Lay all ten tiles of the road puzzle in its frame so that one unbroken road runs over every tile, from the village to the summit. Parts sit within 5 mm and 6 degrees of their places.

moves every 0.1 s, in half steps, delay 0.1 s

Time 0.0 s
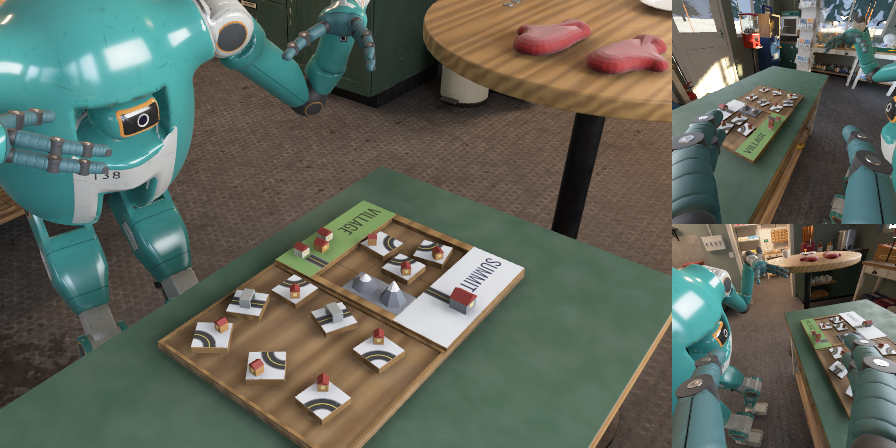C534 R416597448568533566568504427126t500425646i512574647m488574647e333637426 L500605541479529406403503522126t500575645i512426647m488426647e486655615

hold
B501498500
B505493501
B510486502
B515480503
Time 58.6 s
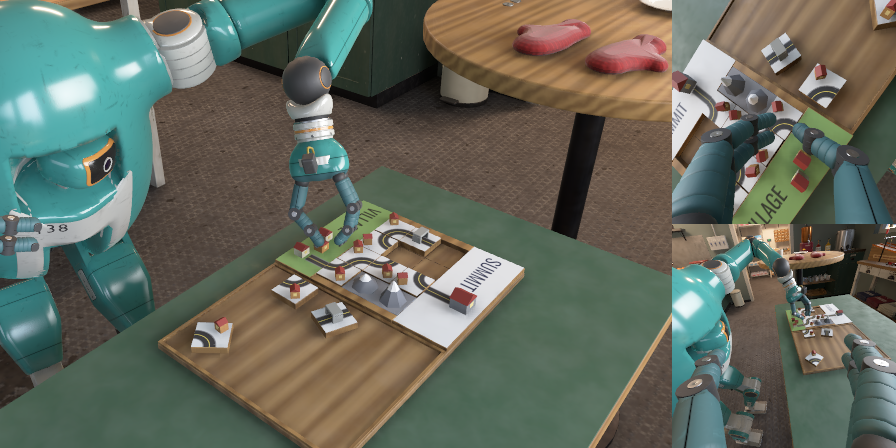C534 R409597406566533568571504429126t500425646i512574647m488574647e326637381 L498647461517589457403523509018t500518646i512483646m488482647e510576555

L407500406499464502500e531526304
L407502406499464502500e502520296
L409502407498466501500
L415504412498470501500
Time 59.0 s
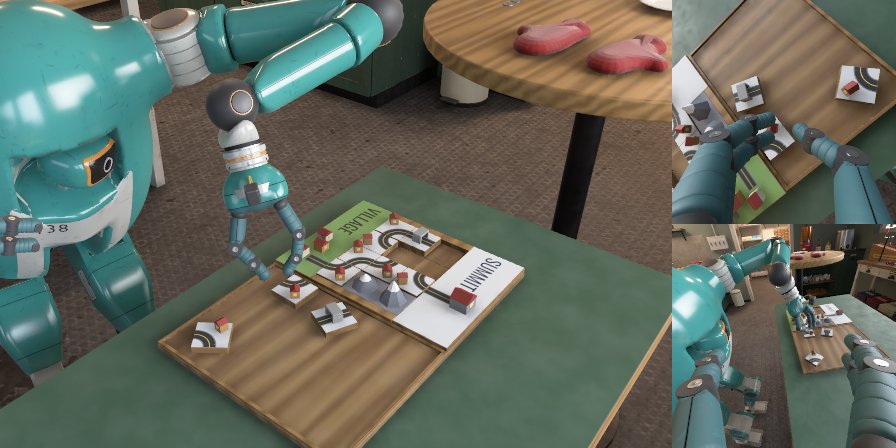C534 R409597406566533568571504429126t500425646i512574647m488574647e326636381 L477647438528588462404521480018t500518646i512483646m488482647e514582504

L431510432499476502500
L451514454499484502500
L476512476498492501500
L491508490
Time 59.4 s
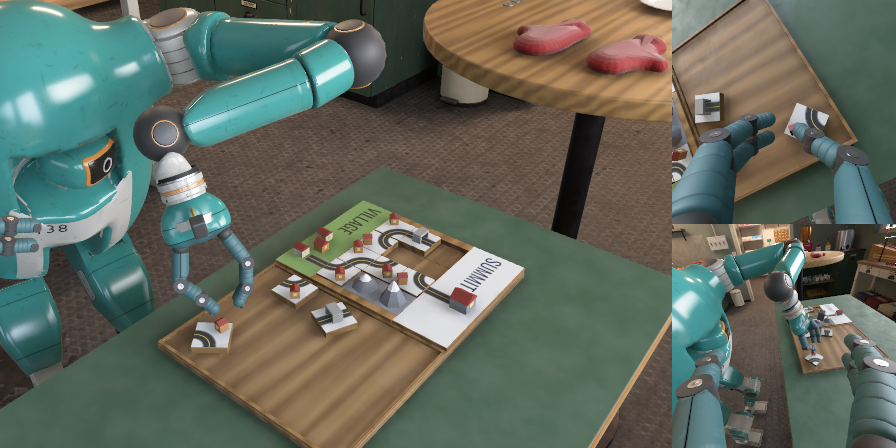C534 R409597406566533568571504429126t500425646i512574647m488574647e326637381 L464648426532588466408520466018t500518646i512483646m488482647e507585485

L499504498
hold
hold
hold
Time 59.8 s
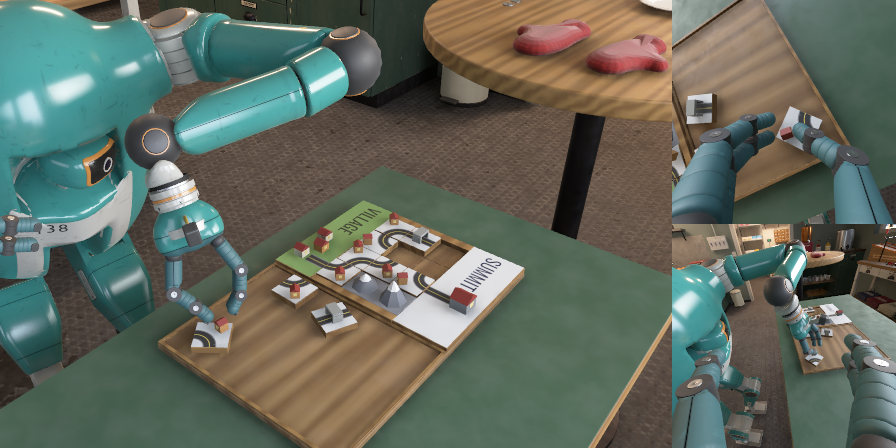C534 R409597406566533568571504429126t500425646i512574647m488574647e326637381 L463649424532588466409520465018t500518646i512483646m488482647e507586483

hold
L501506502500498500500
L501514502
L498522501e501506498
L498524501t500495500i500503500m500505500
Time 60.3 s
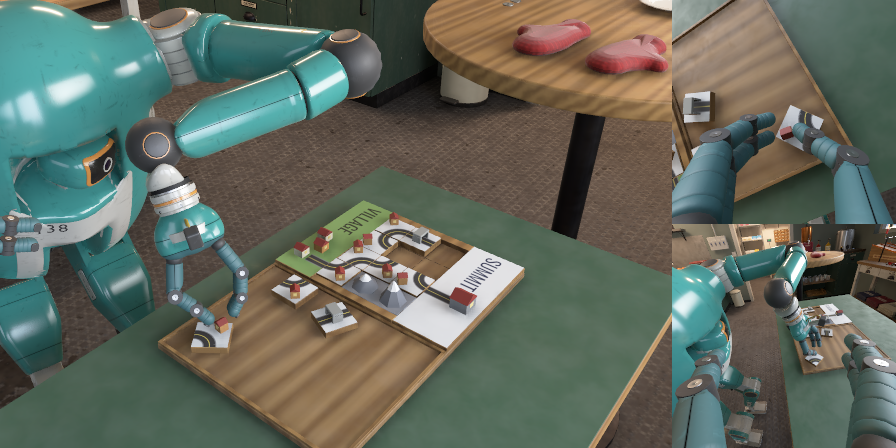C534 R409597406566533568571504429126t500425646i512574647m488574647e326637381 L463652425533588466409520464018t500518646i512483646m488482647e507587483

L500518500i500504500
L500512500t500494500m500506500
L500506500i500504501
Lt500498499i500501500m500502499
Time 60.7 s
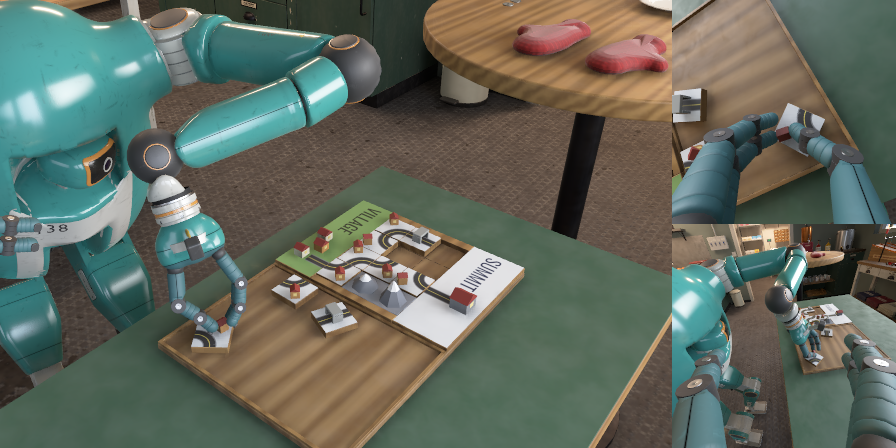C534 R409597406566533568571504429126t500425646i512574647m488574647e326637381 L463655425533588466409520464010t500513646i512486646m488486647e506588483

Lt500496498i500502499m500504498
hold
Lt500495498i500502499m500506498
hold
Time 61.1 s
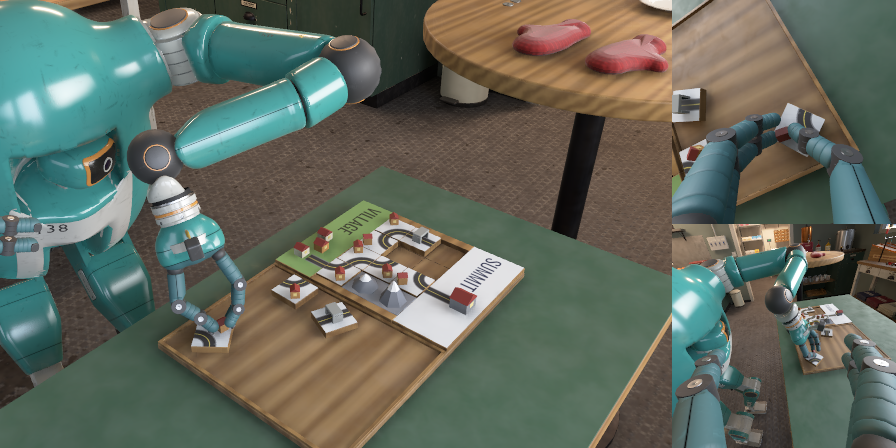C534 R409597406566533568571504429126t500425646i512574647m488574647e326637381 L463655425533588466409520464008t500513645i512489646m488486647e506589483

L502498499
L500492500
L500482500
L500470500
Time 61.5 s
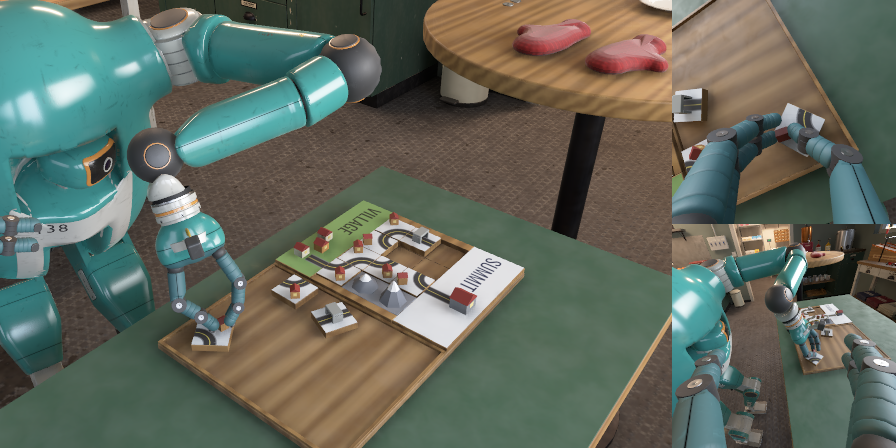C534 R409597406566533568571504429126t500425646i512574647m488574647e326637381 L463653425533588466409520464007t500512645i512489645m488486647e506588483

L505460503
L521456515500506500500
L542458530498512501500
L572468548496520501500
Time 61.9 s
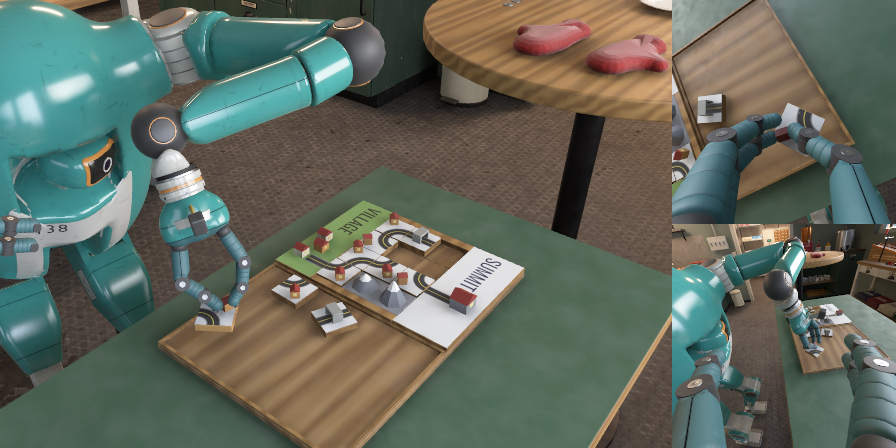C534 R409597406566533568571504429126t500425646i512574647m488574647e326637381 L468644428531588464407520468007t500512645i512489645m488486647e510582491

L597480564496526501500e545482666
L610490572496528501500e530482693
L613498576496530501500e505484698
L615500575496530501500
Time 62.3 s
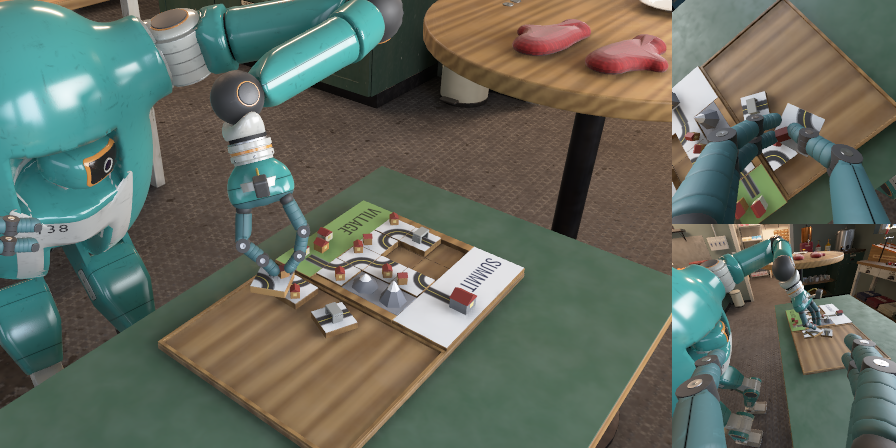C534 R409597406566533568571504429126t500425646i512574647m488574647e326637381 L490642443523587456403519487007t500512645i512489645m488486647e516579530

L615500575496530501500
L614504571496530501500
L612508570496530501500
L609514569496530501500
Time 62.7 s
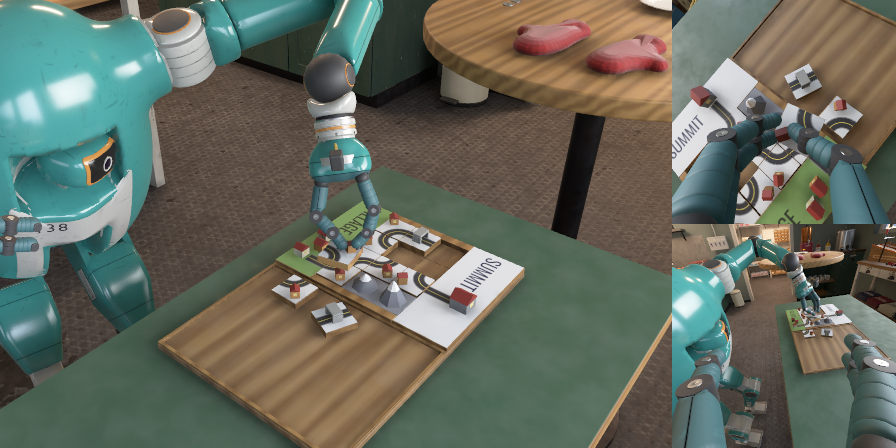C534 R409597406566533568571504429126t500425646i512574647m488574647e326637382 L511642457513586451402517505007t500512645i512489645m488486647e510576555

L604522566496528501500
L586526552496522499500
L560528537498518499500
L535522521
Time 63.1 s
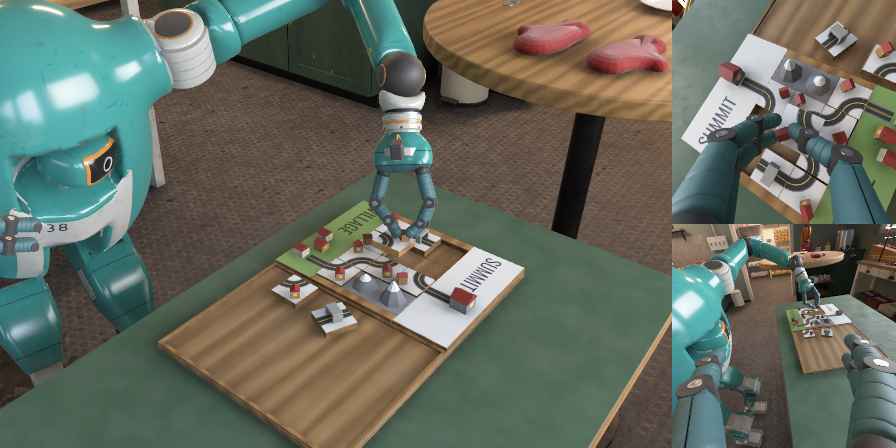C534 R409597406566533568571504429126t500425646i512574647m488574647e326637382 L531647469503585447404517522007t500512645i512489645m488486647e504574566

L513516509500504500500
L501510502
hold
hold
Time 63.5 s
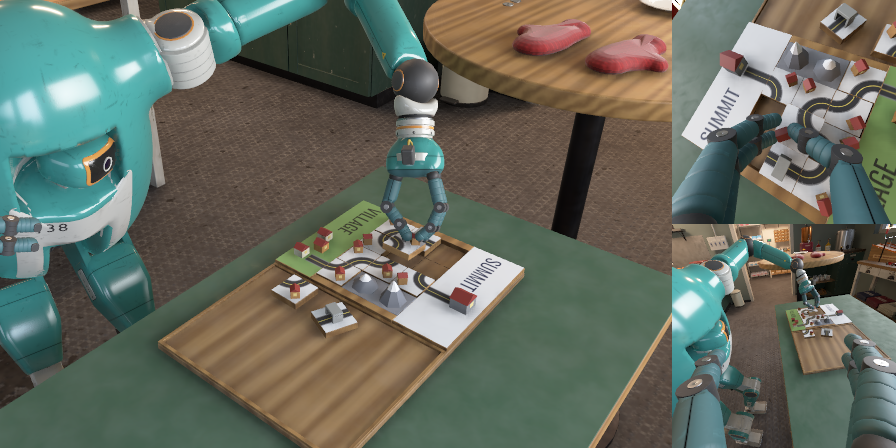C534 R409597406566533568571504429126t500425646i512574647m488574647e326636381 L534650471501585447405517525007t500512645i512489645m488486647e504575566

hold
hold
L500504500498502499500
L499508498496502499500
L498512501
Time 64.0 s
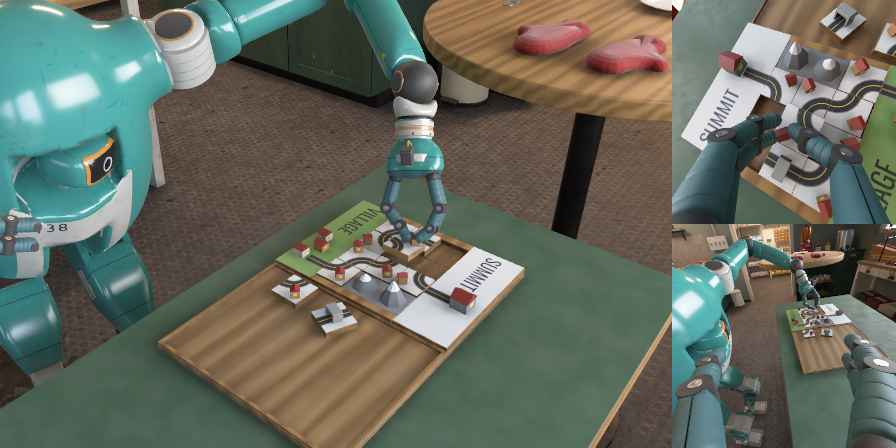C534 R409597406566533568571504429126t500425646i512574647m488574647e326636381 L534651471501584446405518526007t500512645i512489645m488486647e504575566

L500512500
L502508501
L503504503
L501504504503500497500
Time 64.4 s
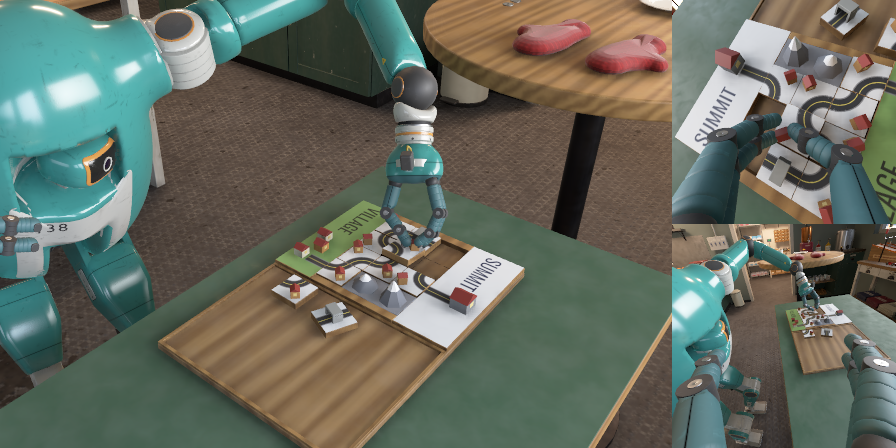C534 R409597406566533568571504429126t500425646i512574647m488574647e326636381 L534653472501584445405518526007t500512645i512489645m488486647e504575566

L498506501509500493500
L493506498510500491500
L493506498510500491500
L496506499
